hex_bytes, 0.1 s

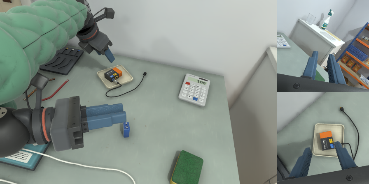R -80 415 576, 32 87 36, 76 -1 -65, 50. L -12 317 246, 97 -2 26, 24 -33 -91, 22. Camera 533, 6 72 70, 100 -9 0

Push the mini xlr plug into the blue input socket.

done
